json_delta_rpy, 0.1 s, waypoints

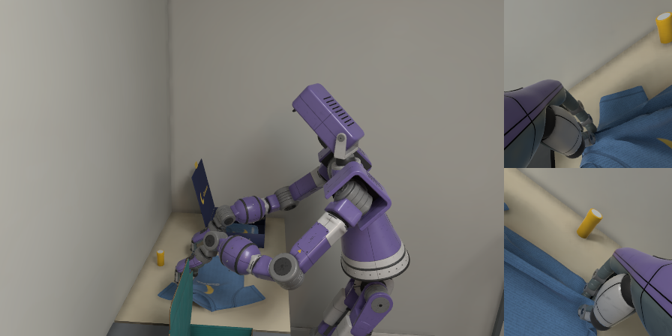R 603 -134 16, 0 0 -100, 100 5 -1, 1, tips 16 40 123, 20 57 125, 4 56 124, -12 53 122. L 589 173 77, 0 0 -100, -100 -5 0, 0, tips 15 -47 121, 21 -59 126, 3 -52 124, -12 -51 122. Base. Camera 263 1524 1008, 7 -94 -32, -99 -9 4

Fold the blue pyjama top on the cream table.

{"right": {"position": {"x": 1.3, "y": -1.9, "z": 24.7}, "rotation": {"roll": 0.4, "pitch": -0.1, "yaw": -0.3}, "grip": 0.00, "thumb": {"thumb_x": 1.0, "thumb_y": 9.0, "thumb_z": -3.0}, "index": {"index_x": -0.4, "index_y": -6.6, "index_z": -2.2}, "middle": {"middle_x": 0.1, "middle_y": -1.8, "middle_z": -0.7}, "ring": {"ring_x": 0.0, "ring_y": -0.1, "ring_z": 0.0}}, "left": {"position": {"x": 0.5, "y": 0.0, "z": -0.1}, "rotation": {"roll": 0.2, "pitch": 0.2, "yaw": -0.4}, "thumb": {"thumb_x": 6.0, "thumb_y": -32.9, "thumb_z": -22.1}, "index": {"index_x": -1.4, "index_y": 26.7, "index_z": -12.6}, "middle": {"middle_x": 1.7, "middle_y": 9.0, "middle_z": -4.6}, "ring": {"ring_x": 0.0, "ring_y": -0.9, "ring_z": 0.0}}, "base": {"forward": -0.4, "left": 0.1, "turn_left": 0.0}}
